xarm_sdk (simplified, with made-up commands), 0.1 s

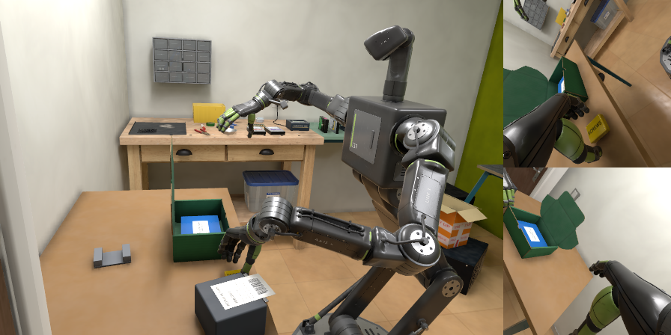R 462 -286 249, 33 -7 -94, 86 43 28, 96, tips 15 -20 118, 21 113 120, 4 114 121, -12 115 117, -28 112 96. L 538 253 34, 32 2 -95, -7 100 0, 66, tips 15 -6 124, 21 -87 126, 4 -87 125, -12 -88 122, -28 -90 109. Base. Camera 680 984 547, -21 -93 -32, -98 20 5
right.set_servo_cartesian([462.4, -285.6, 248.7, 163.7, 11.6, 113.4])
right.set_gripper_position(850)
right.move_thumb(15.0, -20.4, 118.4)
right.move_index(21.0, 113.5, 119.7)
right.move_middle(4.3, 113.7, 120.8)
right.move_ring(-12.2, 115.0, 117.3)
right.move_little(-28.3, 112.2, 96.4)
left.set_servo_cartesian([538.0, 253.4, 34.4, -179.7, 18.5, -175.9])
left.set_gripper_position(587)
left.move_thumb(14.8, -6.2, 124.3)
left.move_index(21.0, -87.4, 125.7)
left.move_middle(4.1, -87.5, 125.3)
left.move_ring(-12.4, -88.2, 121.6)
left.move_little(-27.5, -89.8, 109.0)
base.move(0.0, 0.0, 0.0)

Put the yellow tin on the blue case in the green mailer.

right.set_servo_cartesian([462.4, -285.9, 248.6, 163.7, 11.6, 113.4])
right.set_gripper_position(848)
right.move_thumb(14.7, -19.7, 118.0)
right.move_index(21.0, 113.0, 120.0)
right.move_ring(-12.1, 114.7, 117.2)
right.move_little(-28.3, 112.4, 96.3)
left.set_servo_cartesian([538.1, 253.0, 19.2, -179.8, 18.6, -175.9])
left.set_gripper_position(586)
left.move_thumb(14.7, -6.3, 124.1)
left.move_index(21.0, -87.6, 125.7)
left.move_middle(4.1, -87.7, 125.3)
left.move_ring(-12.5, -88.0, 121.6)
left.move_little(-28.0, -89.5, 108.8)
base.move(0.1, -0.1, 0.0)
